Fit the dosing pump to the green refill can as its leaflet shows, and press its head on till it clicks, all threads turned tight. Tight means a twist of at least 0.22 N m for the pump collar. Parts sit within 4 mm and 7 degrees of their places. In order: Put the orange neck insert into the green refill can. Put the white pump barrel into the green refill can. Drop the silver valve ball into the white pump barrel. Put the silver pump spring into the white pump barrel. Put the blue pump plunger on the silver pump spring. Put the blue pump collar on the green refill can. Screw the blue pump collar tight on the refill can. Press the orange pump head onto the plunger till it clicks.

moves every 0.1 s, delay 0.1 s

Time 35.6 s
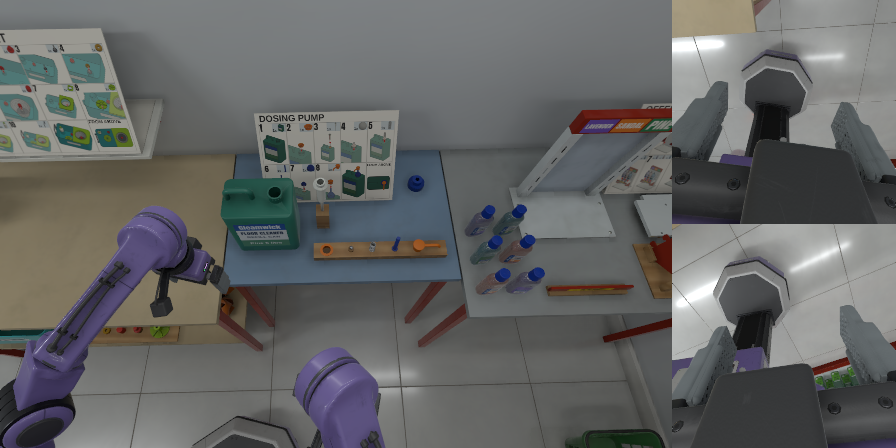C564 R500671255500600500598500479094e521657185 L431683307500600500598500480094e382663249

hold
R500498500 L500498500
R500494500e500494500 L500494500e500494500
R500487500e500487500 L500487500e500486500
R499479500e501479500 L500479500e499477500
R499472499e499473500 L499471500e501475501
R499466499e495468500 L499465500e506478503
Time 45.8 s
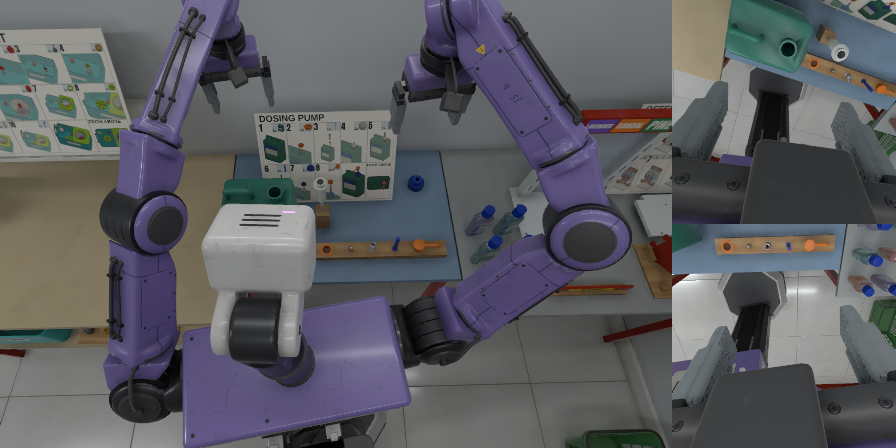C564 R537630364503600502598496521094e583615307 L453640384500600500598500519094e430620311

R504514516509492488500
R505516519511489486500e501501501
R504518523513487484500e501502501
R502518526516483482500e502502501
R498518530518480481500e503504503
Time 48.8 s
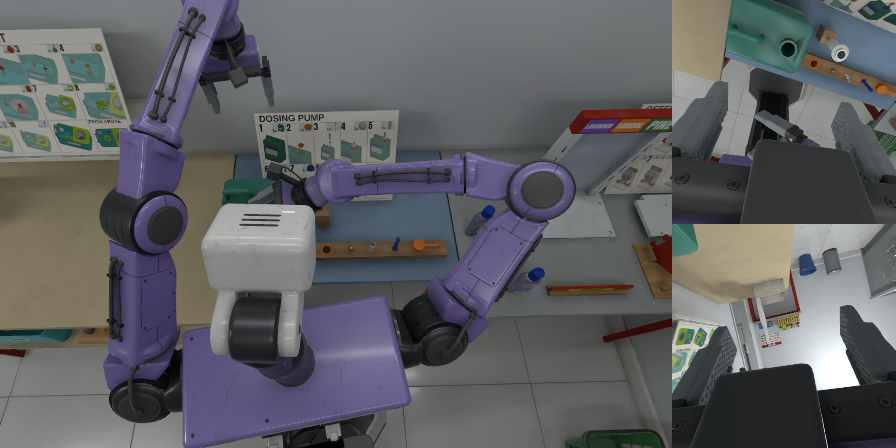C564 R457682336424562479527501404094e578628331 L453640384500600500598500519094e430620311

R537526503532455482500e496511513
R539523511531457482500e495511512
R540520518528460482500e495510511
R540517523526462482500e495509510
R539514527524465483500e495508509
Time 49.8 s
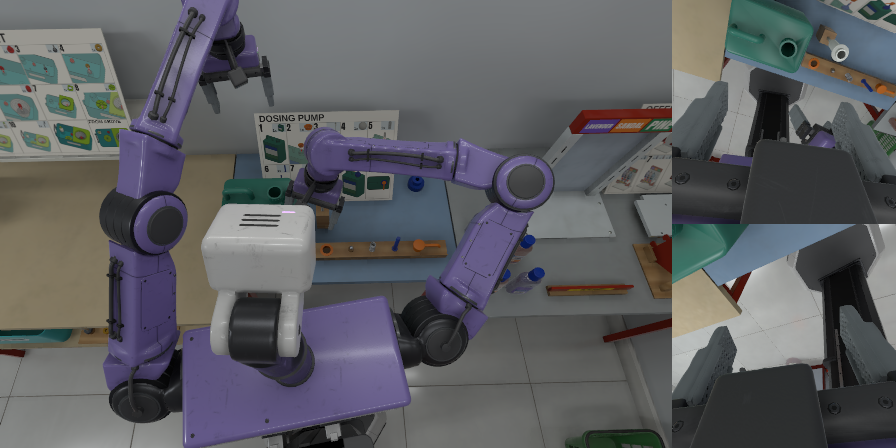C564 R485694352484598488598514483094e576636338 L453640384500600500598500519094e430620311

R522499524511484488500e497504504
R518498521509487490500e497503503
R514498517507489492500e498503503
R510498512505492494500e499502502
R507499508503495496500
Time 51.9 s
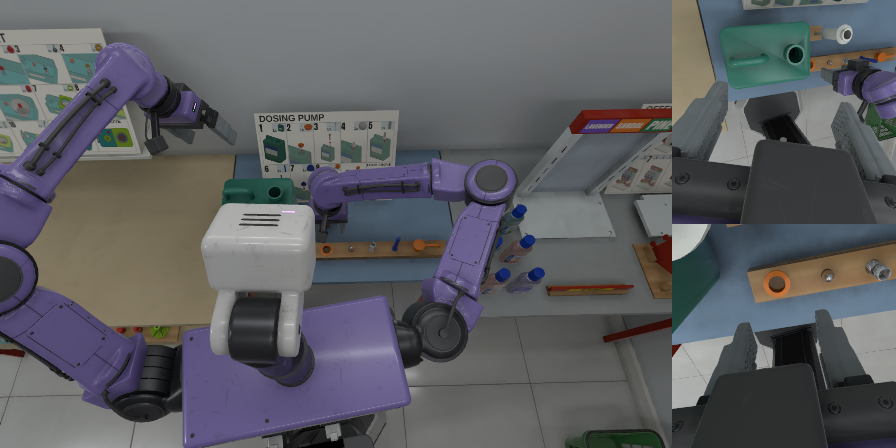C564 R493740361500600499600500505054e572660349 L432656373534592518592471473094e384613283

R500550500 L468523481505519484500
R500537500 L469523481504519484500
R500522500 L469523480504519484500
L469523479503519484500
L469522479502518484500
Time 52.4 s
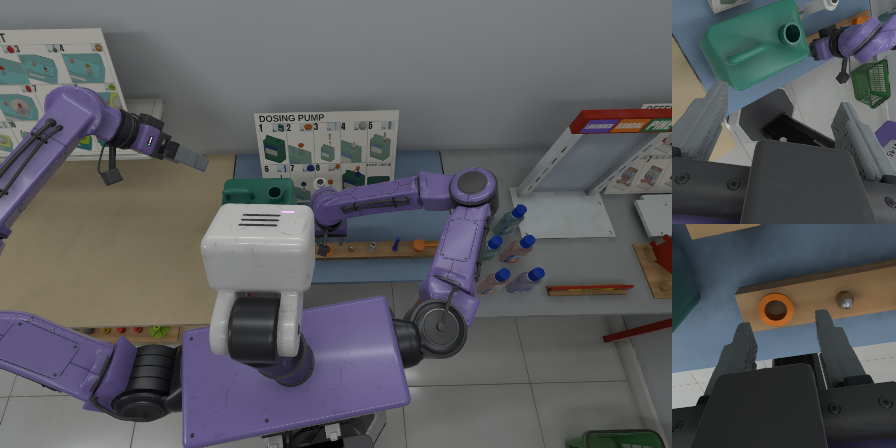C564 R493756361500600500600500505054e570668350 L420666365558581513573456448094e365628276

L471521481501517485500
L476517485501514487500
L483513488500510490500
L490507493500506494500
R501500500
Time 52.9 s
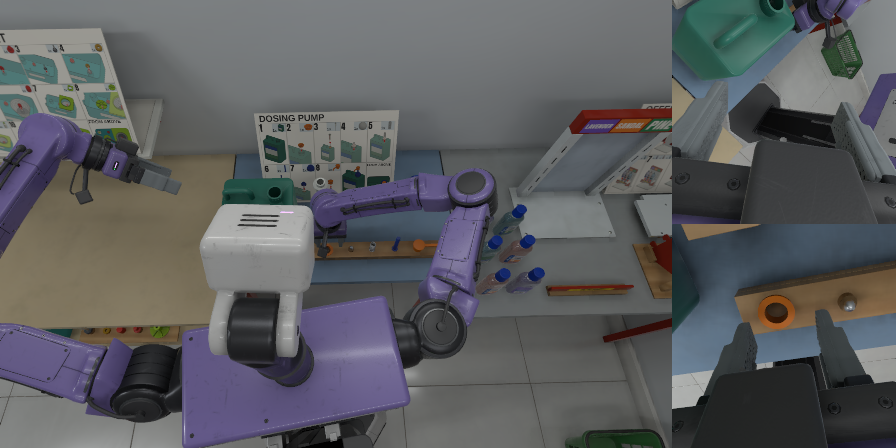C564 R493757361500600500600500505054e570668350 L410673358573568502552445434094e358639274

hold
hold
hold
hold
R495506498
R491512496
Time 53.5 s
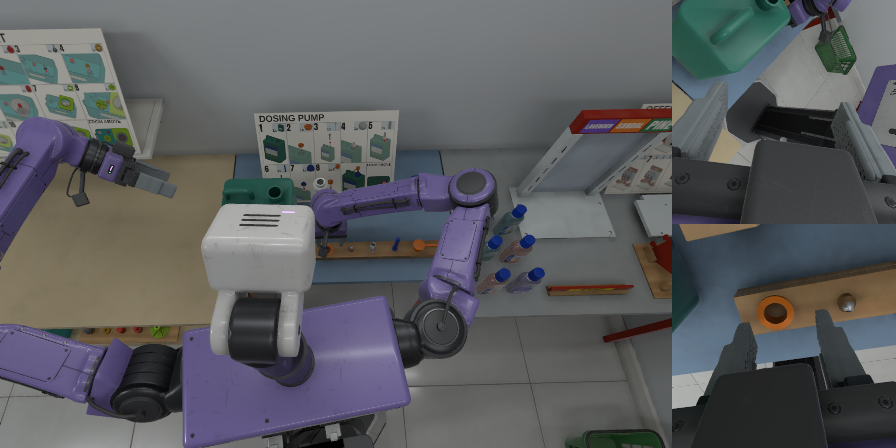C564 R493757361500600500600500505054e569668350 L409673358574567500550445433094e358639274

R491521496
R494525498e490515504 Le500500501
R498525499501500500500e494516502
R500522500
R501514499
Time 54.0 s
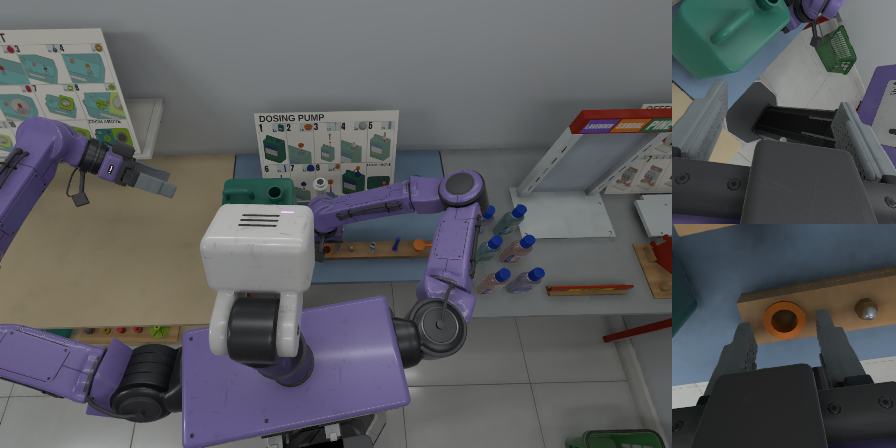C564 R491765360500600500600500505054e565673352 L409673358574567500550445433094e358639274

R500507500
hold
R500501500
hold
hold
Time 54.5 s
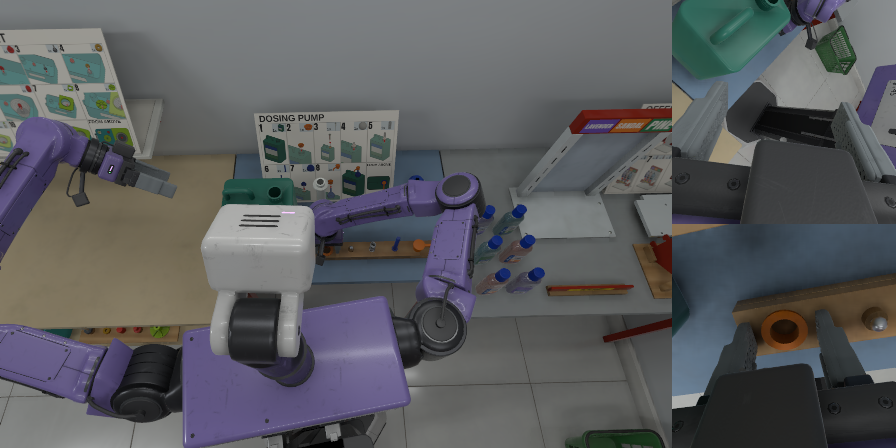C564 R491768360500600501600500505054e565674352 L409673358574567500550445433094e358639274

R500500500500500500460
R500500500500500500460
R500500500500500500460
R500500500500500500490
R500496500500500500490
R500488500500500500490
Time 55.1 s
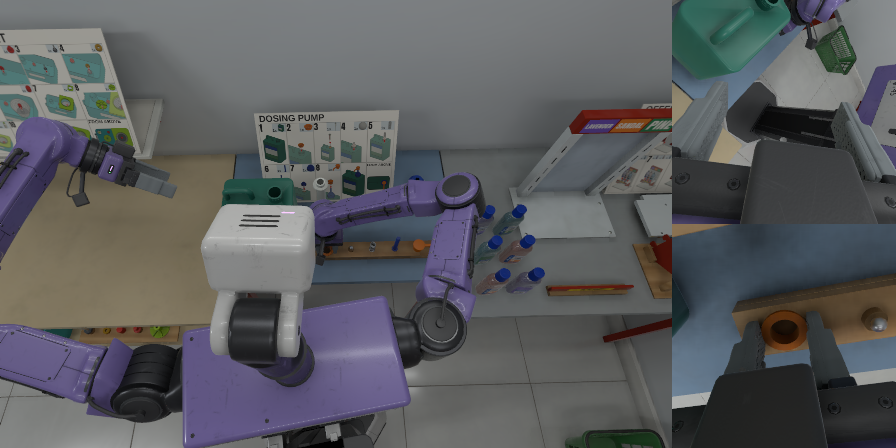C564 R491768360500600501600500505039e565674352 L409673358574567500550445433094e358639274

R500477500
R500466500e506482498
R500455499e509477496 Le499500500
R500445500e509472495
R500438499e510468493
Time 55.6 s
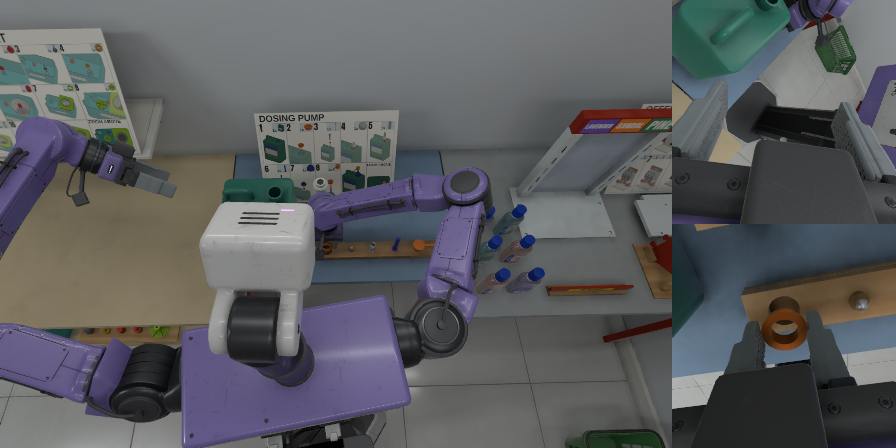C564 R491754360500600501600500505039e568666351 L409673358574567500550445433094e358639275

R500433500e508466492
R500431499e509465490
R500430499e507465489
R500431499e505465488
R499431499e503466488
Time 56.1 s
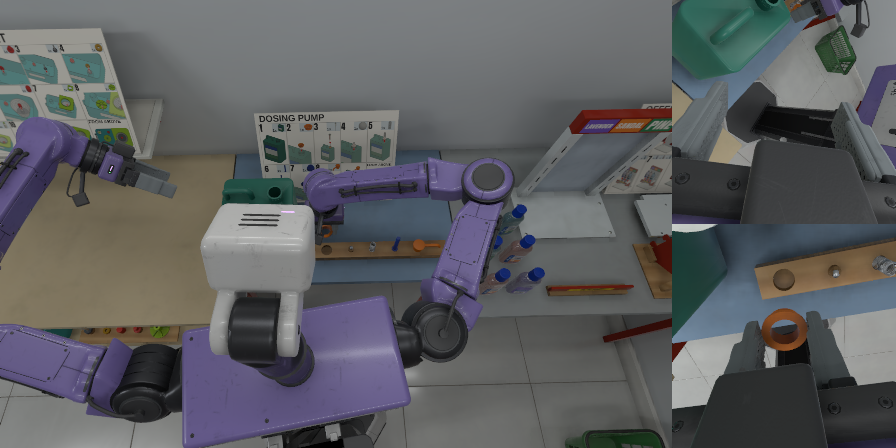C564 R491727360500600501600500504039e572653347 L409673358574567500550445433094e358640275

R496431501e499467489
R490432505e492467491
R480438510e479471497
R467448517
R455462524
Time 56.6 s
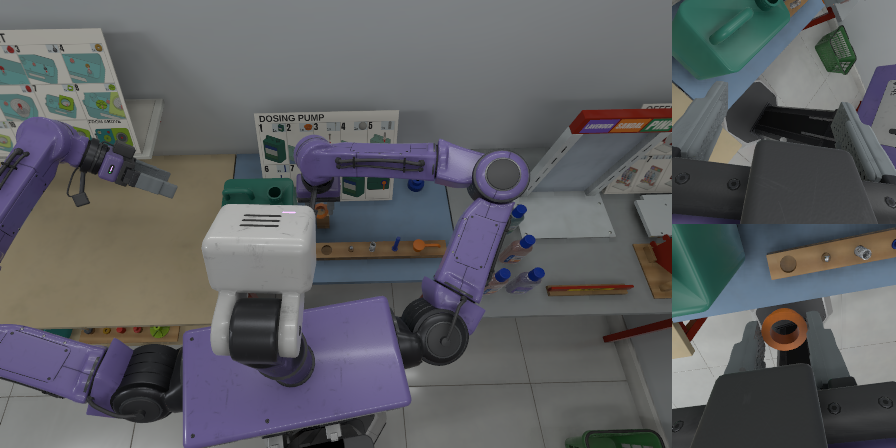C564 R486702362500600500600500504039e568640344 L409673358574567500550445433094e358640275

R446476529
R443488531e439498513
R443495531e439505512
R450502527e446510510
R460507521e457512507
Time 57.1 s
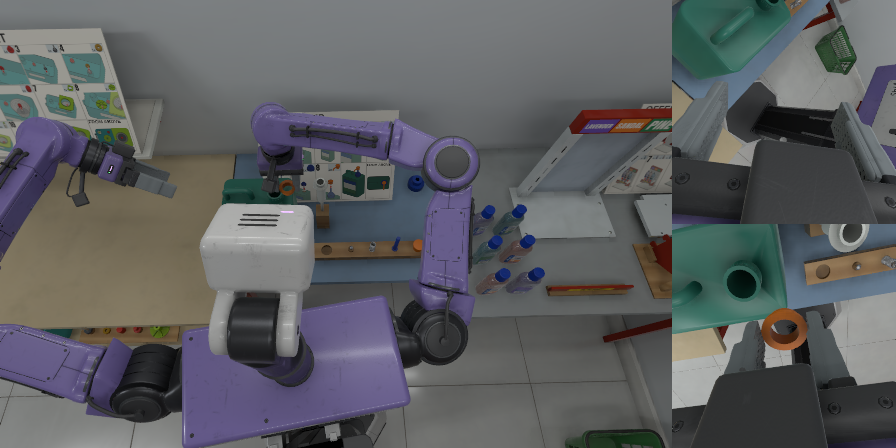C564 R464695373501600500600499504039e544638348 L409673358574567500550445433094e358640274

R474513514
R486517508
R494516504
hold
hold
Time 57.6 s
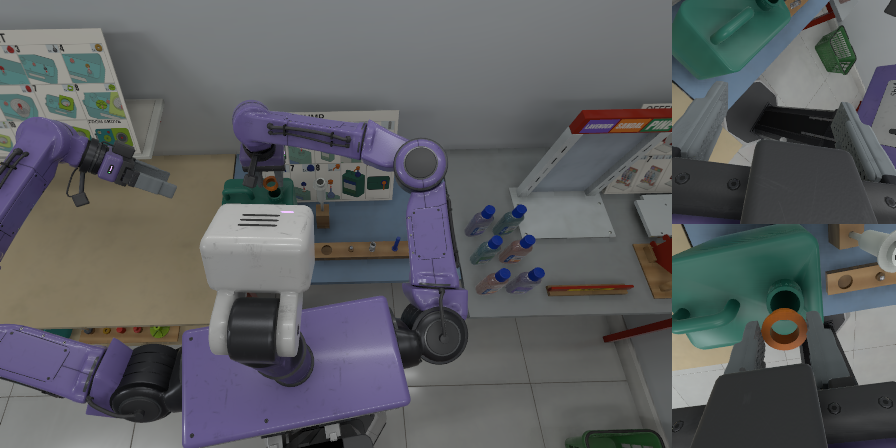C564 R457701377500600500600500504039e537642350 L409673358574567500550445433094e358640274

hold
hold
R501507501
R502514501
R502519502
R502520501
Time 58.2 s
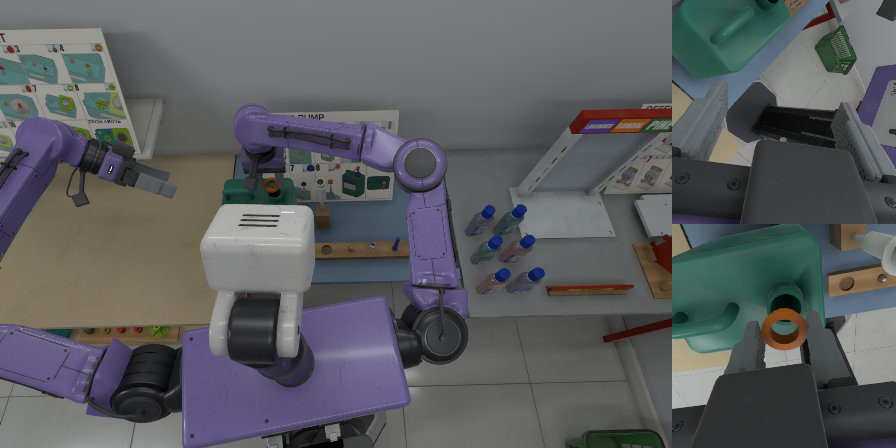C564 R457703377500600501600500504039e537643350 L409673358574567500550445433094e358640274

R501518501
R501516500e501510504
R501514500
R500512500
R500508500
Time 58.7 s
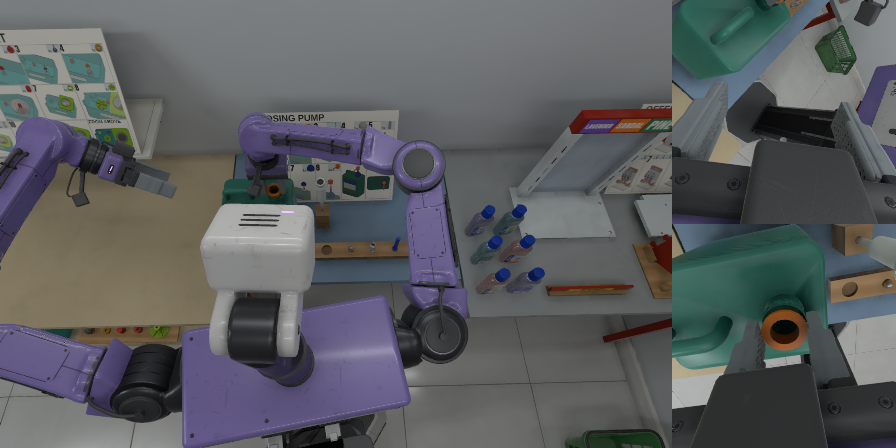C564 R458710377500600501600500504039e537647351 L409673358574567500550445433094e358640274

hold
hold
hold
R500501500500500500510
hold
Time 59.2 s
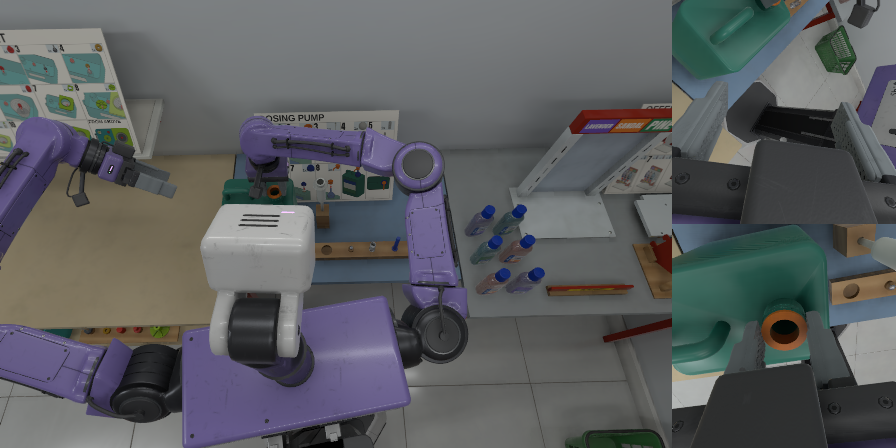C564 R458712377500600501600500505049e537647352 L409673358574567500550445433094e358640275

hold
hold
R501494500
R501484500
R508475502
R522470505e519487496
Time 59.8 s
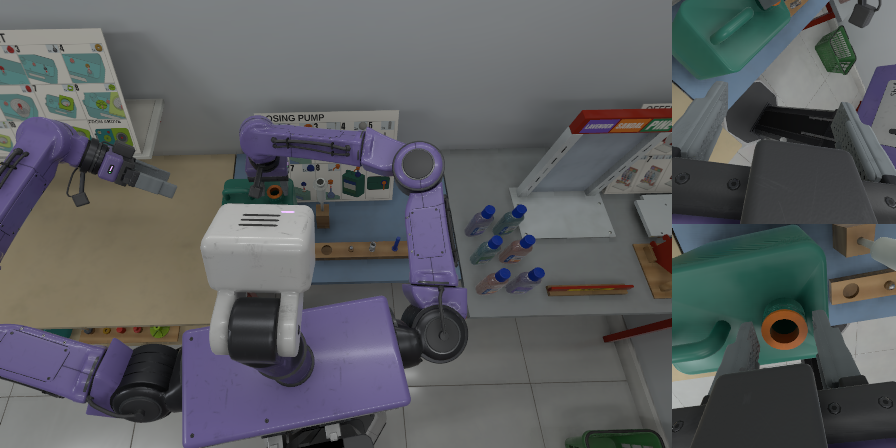C564 R458709378500600501600500505049e538645351 L409673358574567500550445433094e358640275

R539475509e534490496
R554483513499500500500e546496496
R561493515e551501495
R562498515e550504494
R552503513e541506494
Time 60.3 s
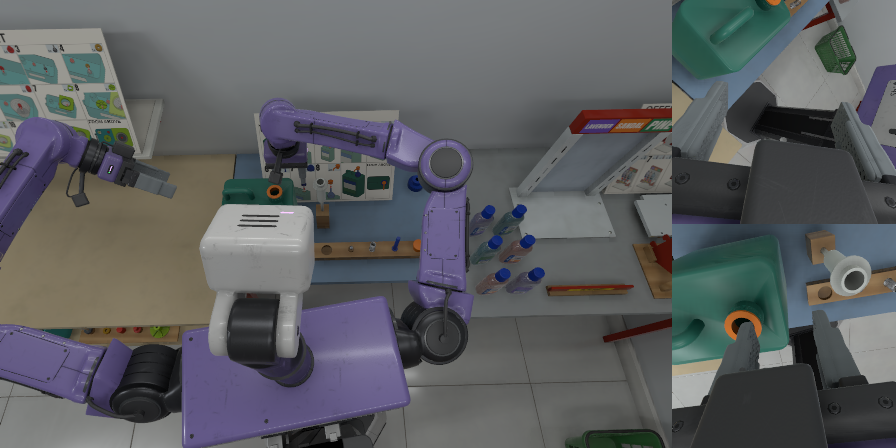C564 R475702382500600500600500504049e554643349 L409673358574567500550445433094e358640274

R538507509e530507495
R523509505
R511507502
R504504501
hold
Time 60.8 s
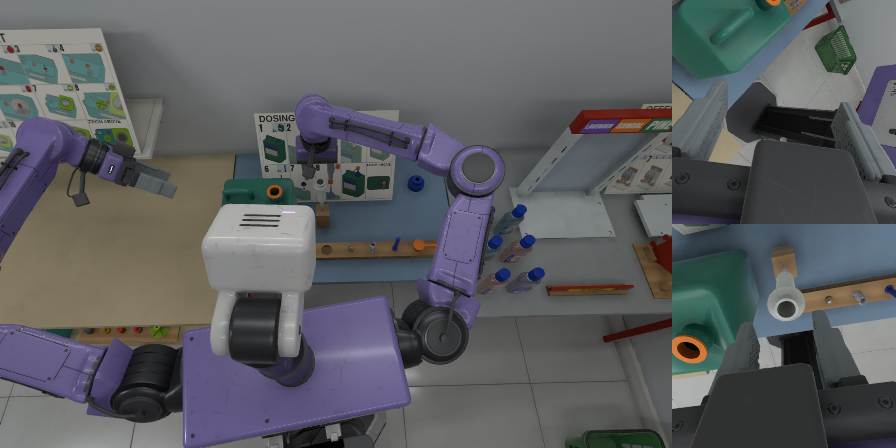C564 R487704385500600500600500505049e563645348 L409673358574567500550445433094e358640274

hold
hold
R500511500
R501521501
R501529501
R501528501e503515504
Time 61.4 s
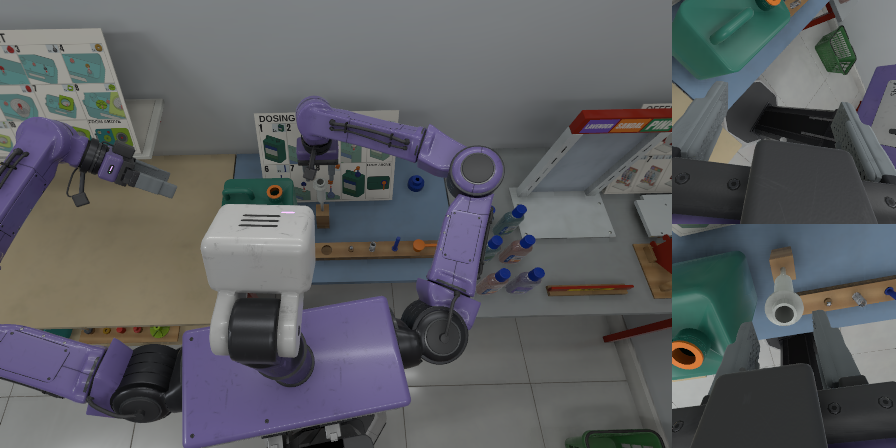C564 R487708385500600500600500504049e562647349 L409673358574567500550445433094e358640274

R500520501
hold
hold
hold
R500500499
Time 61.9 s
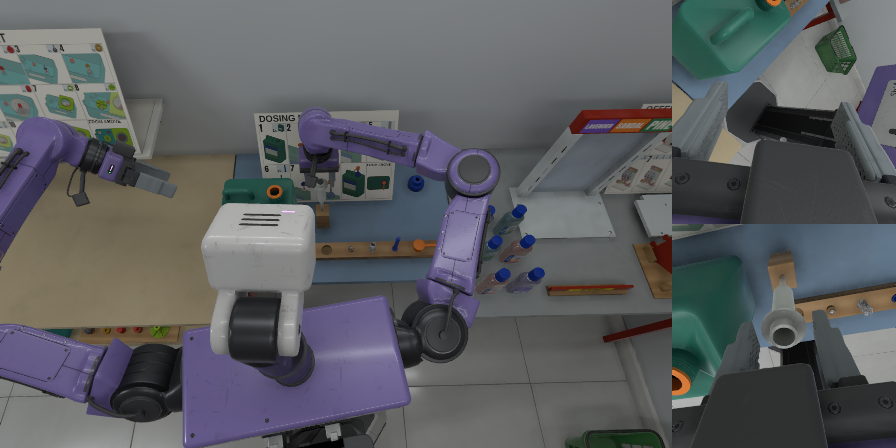C564 R487714386500600500600500504049e563650350 L409673358574567500550445433094e358640275

hold
R501500500500500500460
R500500500500500500460
R500500500500500500468
hold
R500494500
R500484500
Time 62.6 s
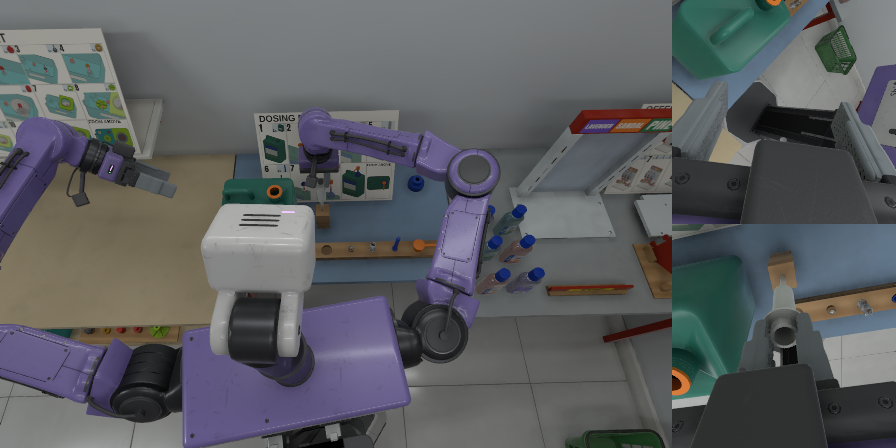C564 R488714386500600500600500504023e563650350 L409673358574567500550445433094e358640275

R500473500
R500466500
R500462499e499484494
R500460500e499485494
R500455500e498483493
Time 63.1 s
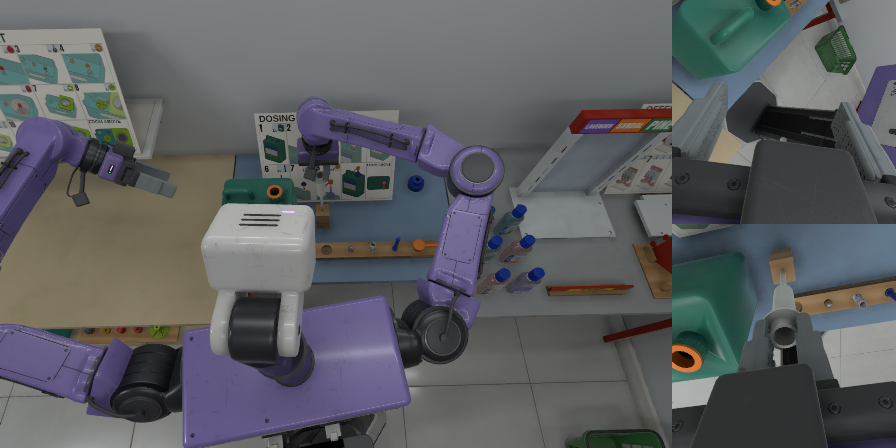C564 R487703386500600500600500504023e562644348 L409673358574567500550445433094e358640275

R500448500e496478491
R500439500e493473489
R500433499500500500500e490471488
R500430499e487469486
R500428499e484469485
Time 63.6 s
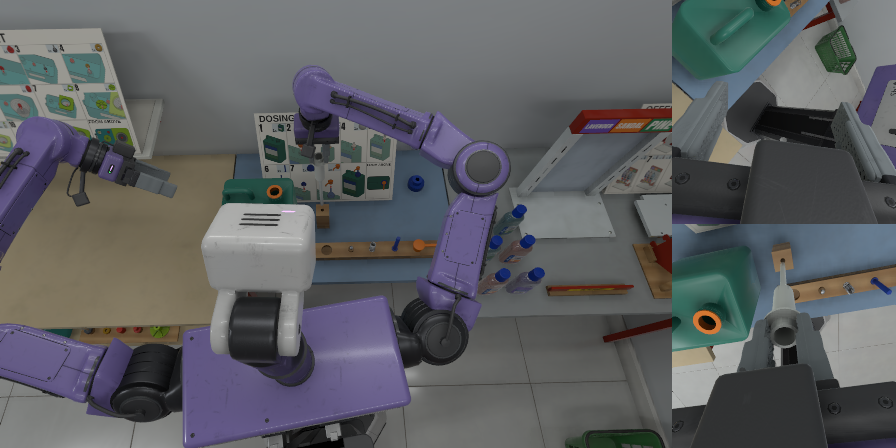C564 R488681386500600500600500504023e559634344 L409673358574567500550445433094e358640275

R498429499e478470485
R494430498e473471485
R485440496e466475486
R472455492e461480489
R461473489e458487492
